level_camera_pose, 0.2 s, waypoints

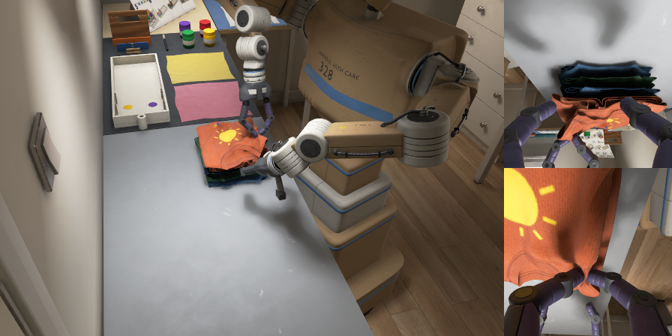R 43 701 986, 11 94 -33, 95 0 30, 0, tips 0 -11 144, 0 5 143. L 49 725 853, -24 71 66, -94 0 -34, 69, tips 0 43 146, 0 -43 147. Base. Camera 1584, 2 65 76, 100 -4 0
R511675496511594467595500530000t500500500i500500500 L512681463476571566406500466069t500500500i500500500 B500500500

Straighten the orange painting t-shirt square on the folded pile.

R511677496510594467596500530000t500525486i500468478
